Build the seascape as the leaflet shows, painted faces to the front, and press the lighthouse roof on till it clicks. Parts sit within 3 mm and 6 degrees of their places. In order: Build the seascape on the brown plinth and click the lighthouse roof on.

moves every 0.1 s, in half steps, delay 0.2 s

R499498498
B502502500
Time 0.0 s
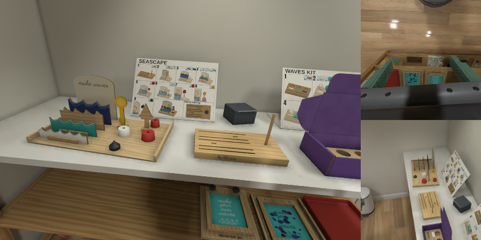C525 R595533257500600500400500496110e553451178

R499500498 B509506499
B518513497
B527519496
B534525495
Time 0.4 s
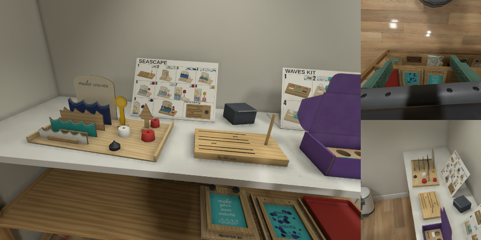C525 R594533259500600500400500497110e552451180

B541529494
B546533493
B550536492
B552538492
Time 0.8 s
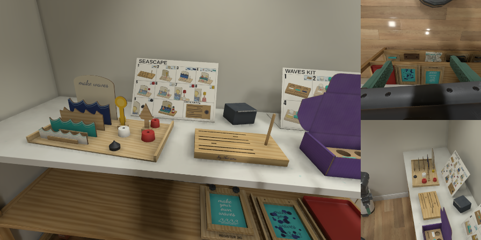C525 R584533274500600500400500498110e542451193

B554538492
B553538492
B551537492
B548534492
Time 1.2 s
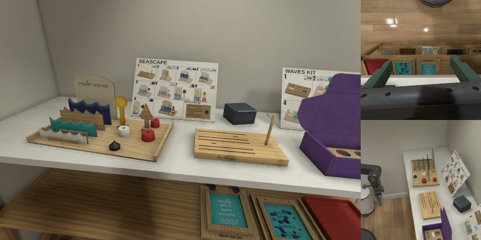C525 R569533296500600500400500501110e526451216

B543530493
B536526495
B529521496
B521515497
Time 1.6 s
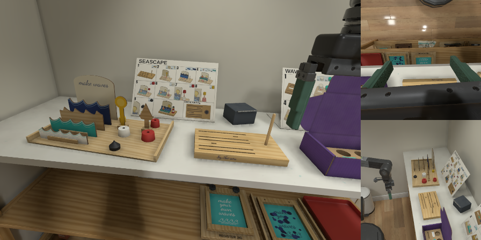C525 R558533316500600500400500503110e512451237

B513509498
B506504499
B506505499
B512511498
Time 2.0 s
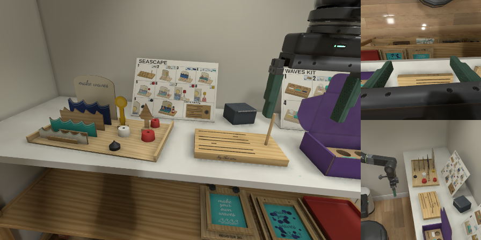C525 R553533323500600500400500504110e506451247

B522518497
B530525496
B537530495
B542535494
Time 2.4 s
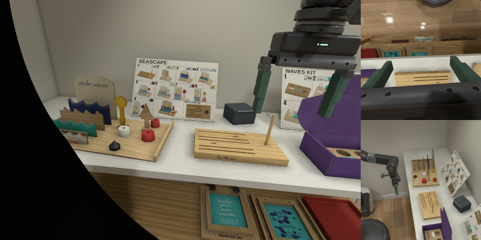C525 R549533329500600500400500504110e502451252

B546538494
B549540494
B551541493
B551542493
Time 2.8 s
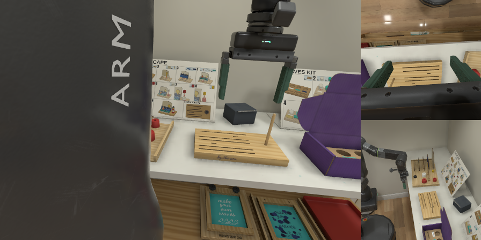C525 R534533351500600500400500506110e484451276

B550541494
B547539494
B543535494
B537530495
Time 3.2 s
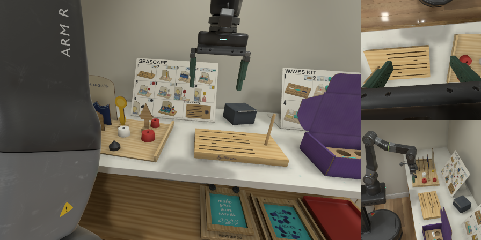C525 R520533373500600500400500508110e469451299

B530525496
B523519497
B516513498
hold
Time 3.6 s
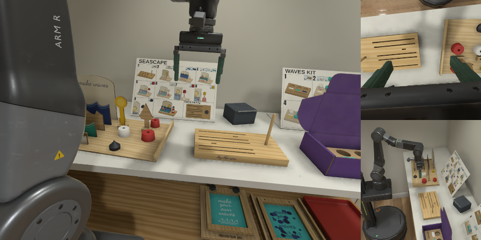C525 R512533386500600500400500510110e461451311

hold
hold
hold
hold
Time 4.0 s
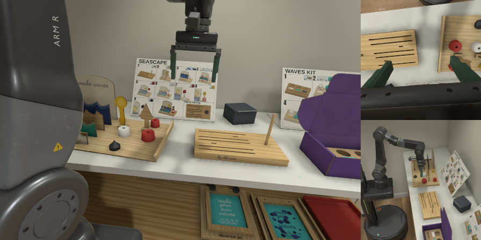C525 R510533388500600500400500510110e458451316

hold
hold
R472504512500512500460
R441508527500526500460
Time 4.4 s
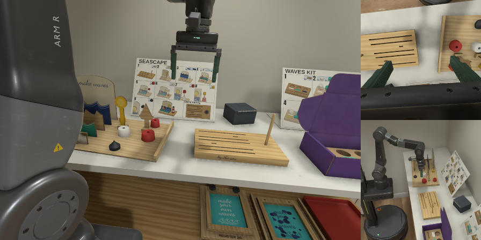C525 R510533389500600500400500510110e458451316

R415510542500544500460
R402512548500560500500
R402514548500566500460
R407514545501570502460
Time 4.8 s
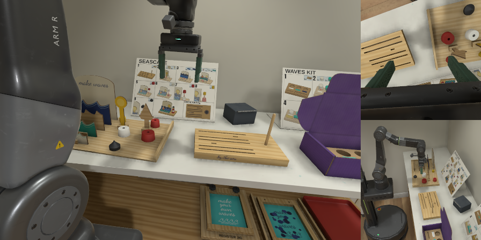C525 R494535397500600499409500541080e455451318

R413512543503572501470
R417512541503572501500
R416512539501570502500
R415512542501570502500
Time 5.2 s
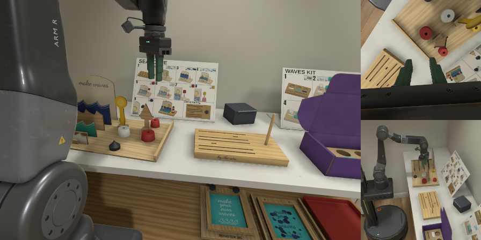C525 R475538407501600500442500582032e451452322

R410512545501572502500
R406516546501570502500
R407532545500560500500
R418548540500548500500
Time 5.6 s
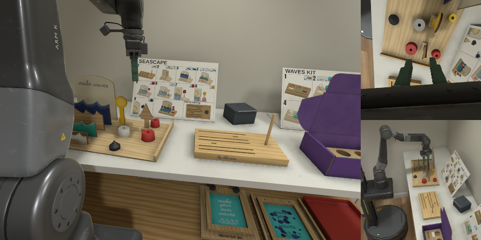C525 R458541416500600500486500599032e447454328

R447558525501530502500
R476554511503514501500
R496532501
R501510497501502502500
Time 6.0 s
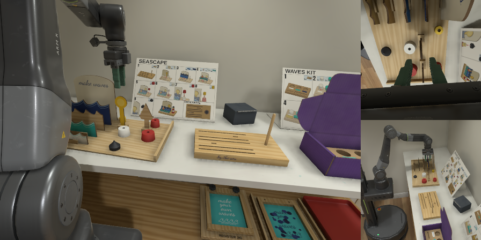C525 R443553424501600500517500599032e441458339

hold
hold
hold
hold
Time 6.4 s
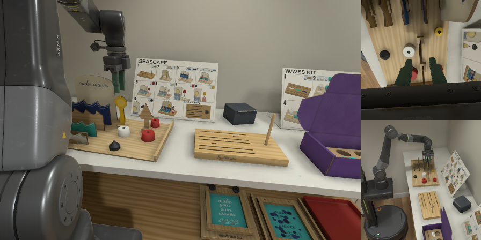C525 R443555424500600500518500598032e441458339

hold
R502496496
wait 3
R501520497
R499542498
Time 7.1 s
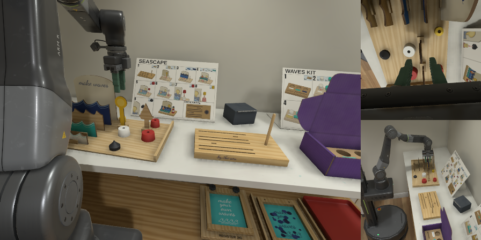C525 R443554424500600500518500598032e441458339

R499558498
R501562497
R501554497
R501540497
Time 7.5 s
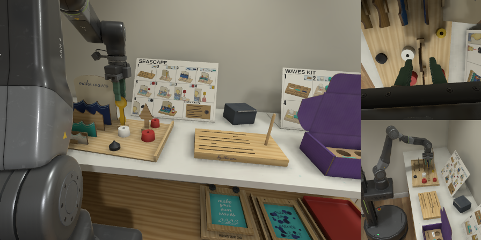C525 R443564424500600500518500598032e440460343

R501520497
hold
hold
R501498497500498500468
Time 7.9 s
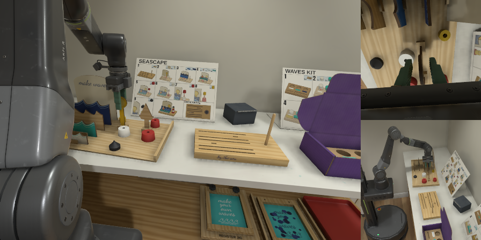C525 R443572424500600500518500598032e439462347

hold
hold
hold
hold
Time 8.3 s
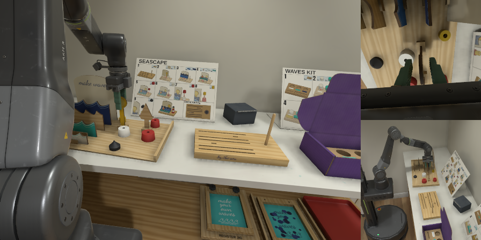C525 R443572424500600500517500599032e439462347

hold
hold
hold
R501472497
R502442499
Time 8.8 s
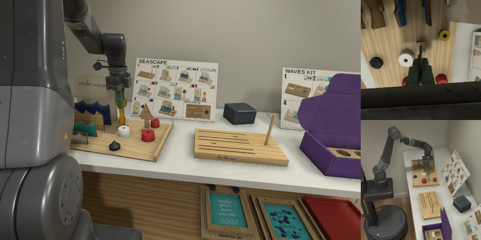C525 R443572424500600500517500599005e439462346

R510420501
R526414507
R558430519
R588454531
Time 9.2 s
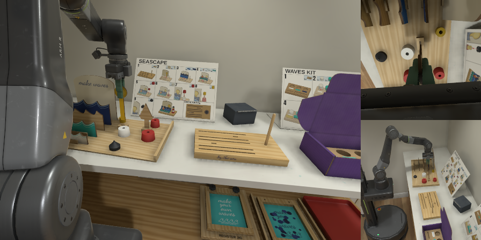C525 R445556425500600500517500599005e441459341

R608478536500498500500
R617492535
R621498528502498499500
R622498518501498497500
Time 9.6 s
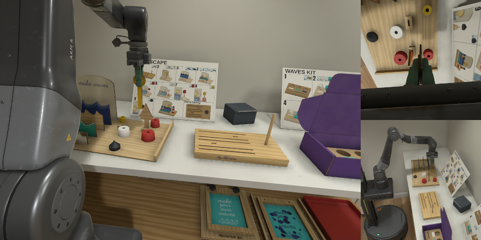C525 R464550431500600500516500599005e447460344

R624498506501496497500
R624500499500496500500
R623500490500498500500
R622500481500498500500
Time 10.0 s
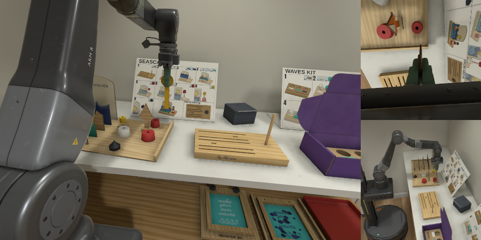C525 R491550434500600500514500599005e457465351

R619498474501496497500
R618498468
R615498460500498500500
R614498451500498500500
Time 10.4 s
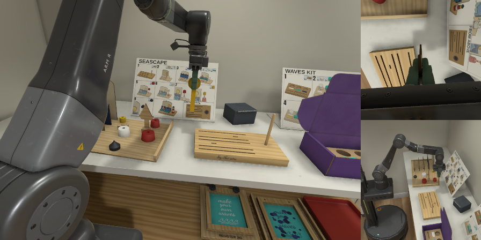C525 R518550430500600500511500599005e469468353

R610500442
R602504437499498498500
R593520438499496498500
R579538445
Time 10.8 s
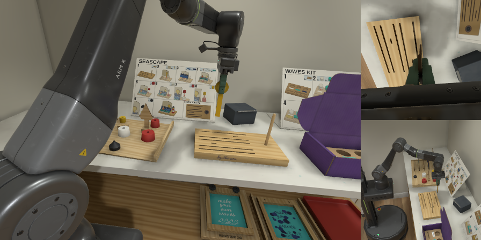C525 R543550418500600500510500599005e481471351

R551548464
R522544483
R504526492
R499506496
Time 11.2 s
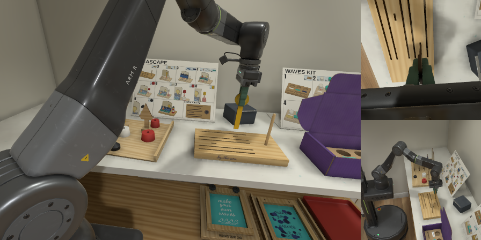C525 R558560409500600500508500600005e491474350

hold
R497498499
hold
hold
hold
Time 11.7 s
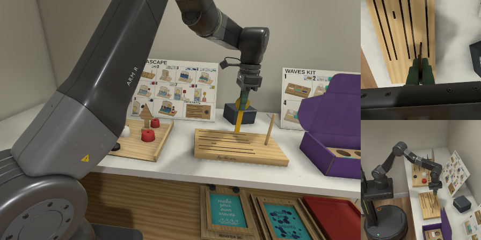C525 R558562408500600500509500600005e491474350

R494498499
hold
hold
hold
R499502498
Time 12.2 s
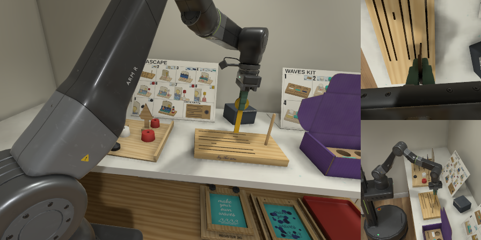C525 R558562408500600500509500600005e491474350

R499508498
R497514499
R497516499
R498512497
R498508497
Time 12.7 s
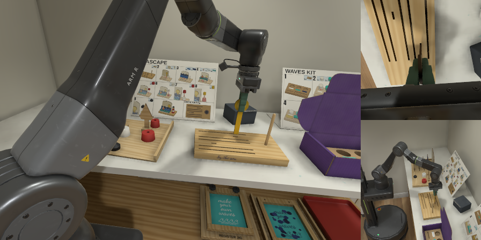C525 R558564409500600500509500600005e492475351

R499508498
R497508499
hold
hold
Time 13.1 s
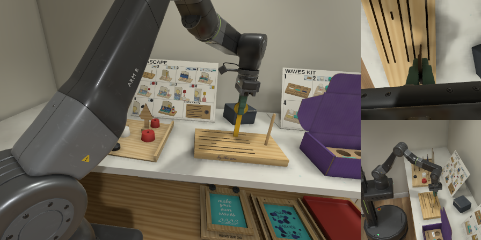C525 R558566408500600500509500600005e492475351

hold
R499504498
R499510498
R499514498
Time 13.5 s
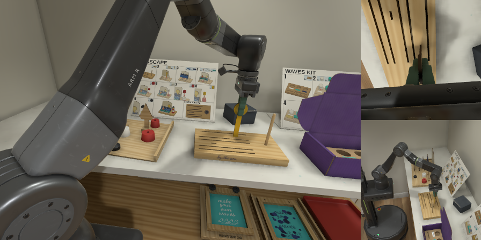C525 R558567409500600500509500600005e492475351

R496510498
R496506498
R497504499500500500515
hold
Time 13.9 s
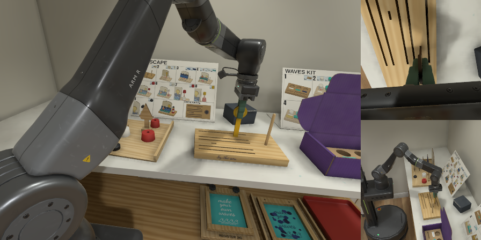C525 R558570409501600500509500600005e493476352

hold
R498498497
hold
hold
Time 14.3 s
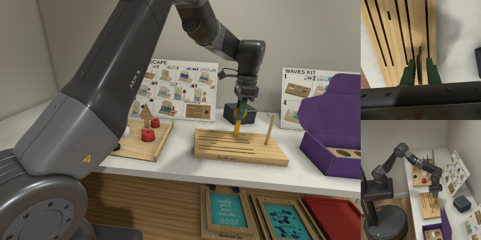C525 R558571409500600499509501600020e493477352

hold
R497468499
R497438499
R496410498502500499500
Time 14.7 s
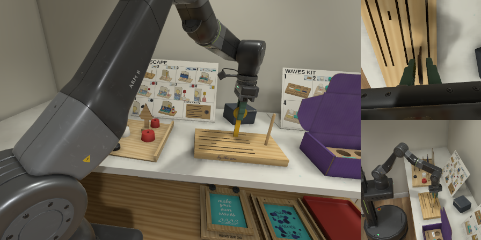C525 R558568409500600499509501600020e492476352

R488400501
R459406508
R429426516500500500512
R400448523
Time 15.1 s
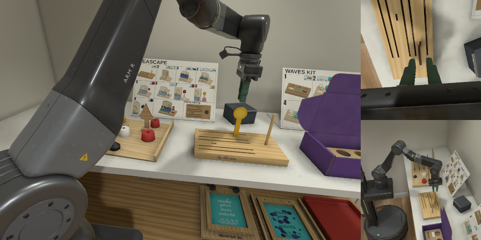C525 R556551409501600500509500600020e489472348

R383468527500502500500
R377480528
R377486528
R376488527501502502500
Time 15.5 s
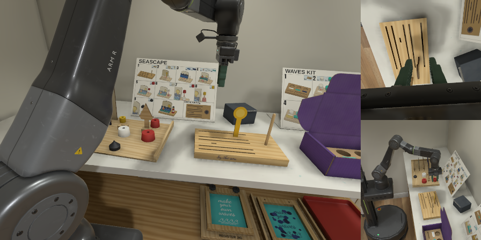C525 R530541416501600500509500600032e474464344

R375488528
R376488530500502500500
R376488530498502501500
R377488528499504503500
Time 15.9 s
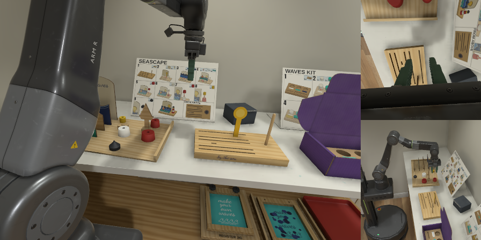C525 R507539422501600500511499599032e465461342

R379488527
R377488528501502502500
R376490530
R377490528500502500500
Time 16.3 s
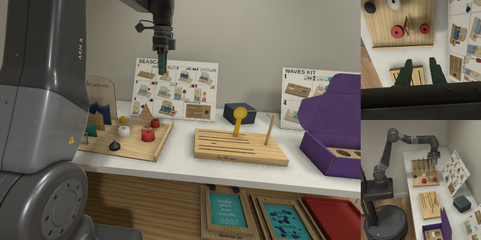C525 R480536429500600500513500599032e455460342

R377488528
R377488528501502502500
R379490527501502502500
R379490527501502502500
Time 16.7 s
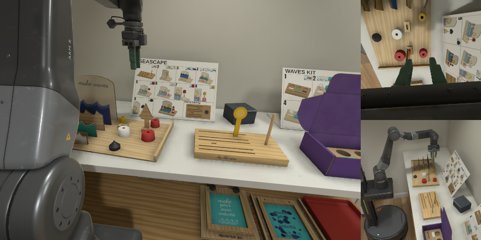C525 R453534436501600500514500599032e445461345

R378490530501502502500
R377490528
R379496527500502500500
R388512526
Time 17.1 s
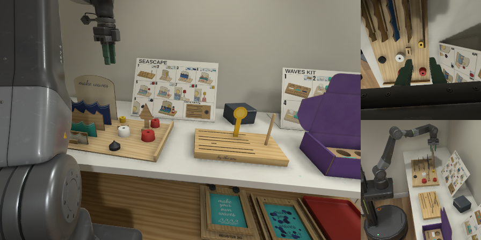C525 R426532444501600500516500599032e435465350

R400528523
R433540515
R468542507
R493526500
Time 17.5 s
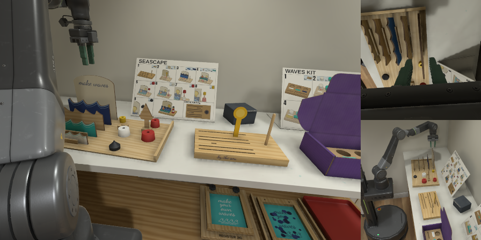C525 R402536450501600500517500599032e423473359

R501508497
R501500497501502502500
R502498499
hold
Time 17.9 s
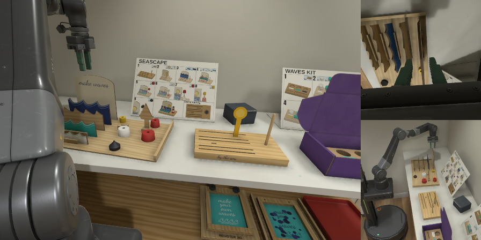C525 R400541450501600500517500599032e420475360

R503502498
R503522498
R503544498
R503562498
